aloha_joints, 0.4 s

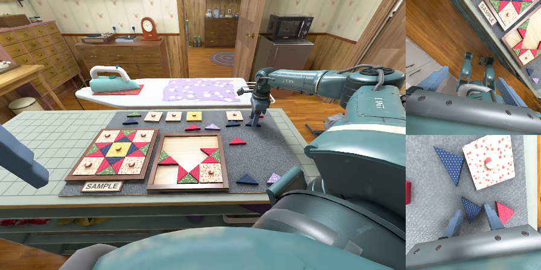R joints 96 77 -111 72 -84 76 -55, 426 -573 32, 0 1 -100, 76 -65 -1, 49. L joints 146 37 -100 120 -40 90 -101, 269 106 332, 0 0 -100, 0 -100 0, 110. Torso joints 396. Base. Head -35 43. Camera 97 -48 469, 60 -42 -68, -58 -82 0
[2.548, 0.639, -1.754, 2.095, -0.696, 1.569, -1.760, 1.00, 1.670, 1.341, -1.937, 1.261, -1.460, 1.326, -0.962, 0.45, 0.396, 0.000, 0.000, 0.000, -0.614, 0.750]

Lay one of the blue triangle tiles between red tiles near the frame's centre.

[2.547, 0.639, -1.754, 2.095, -0.696, 1.569, -1.760, 1.00, 1.644, 1.337, -1.942, 1.260, -1.458, 1.288, -0.960, 0.45, 0.396, 0.000, 0.000, 0.000, -0.612, 0.750]
